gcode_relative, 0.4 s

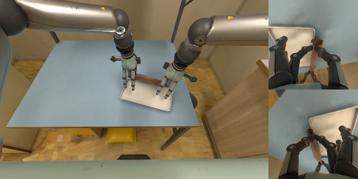R 519 -180 69, 16 7 -98, -88 47 -11, 0, tips 0 -9 144, 23 77 145, 0 7 147, -23 78 145. L 577 -4 71, 6 -18 -98, 95 -30 11, 0, tips 0 11 144, 23 -78 145, 0 -6 147, -23 -86 142. Base. Camera 128 -2 574, 57 -1 -82, -1 -100 0

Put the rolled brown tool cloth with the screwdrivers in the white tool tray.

T1 G91 G1 X-4.0 Y1.0 Z-1.1
T2 G91 G1 X-3.9 Y1.3 Z-0.6
